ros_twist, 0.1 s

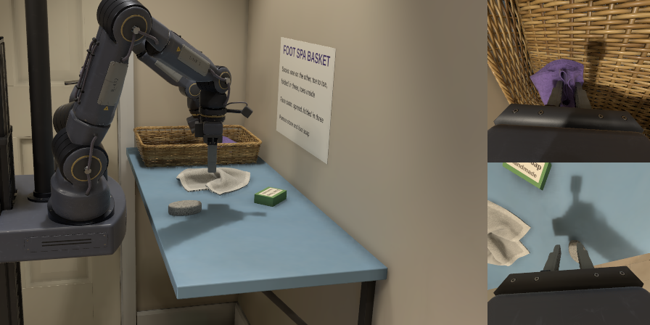R 389 -138 119, 0 -1 -100, -19 -98 1, 31. L 528 454 34, 39 10 -91, -92 10 -38, 24. Base. Camera 49 -1615 538, 27 93 -26, 96 -27 4

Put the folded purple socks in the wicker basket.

right_twist: {linear: {x: 0.109, y: 0.253, z: -0.019}, angular: {x: 0.01, y: -0.04, z: -0.11}}
right_gripper: {position: 0.031}
left_twist: {linear: {x: 0.000, y: 0.000, z: 0.000}, angular: {x: 0.00, y: 0.00, z: 0.00}}
left_gripper: {position: 0.024}
cmd_vel: {linear: {x: 0.000, y: 0.000}, angular: {z: 0.00}}
